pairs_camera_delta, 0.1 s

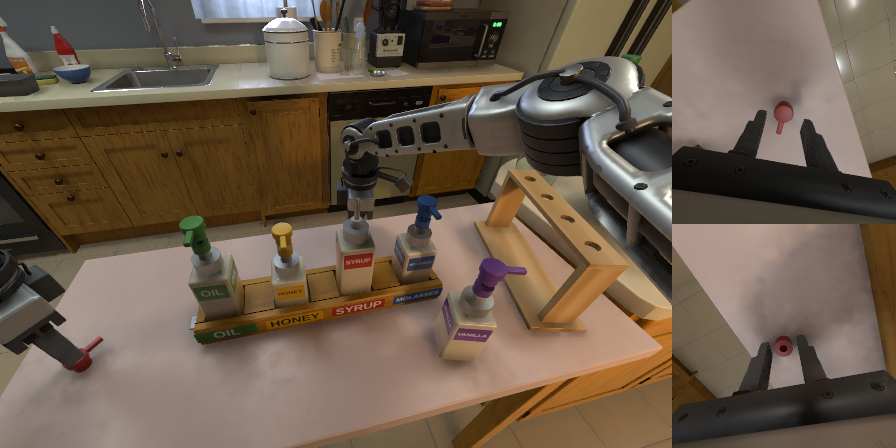R 46 12 620, 0 77 64, -1 64 -77, 32. L -373 165 377, 0 76 64, -89 -30 35, 44. Base. Camera 424, 0 -77 -64

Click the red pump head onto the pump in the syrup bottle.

R: position x=+0 y=-1 z=-1 rotation rx=+0.0 ry=+0.0 rz=+0.0 grip=-14 | L: position x=+0 y=+0 z=+0 | base forward=+0 left=+0 turn_left=+0.0
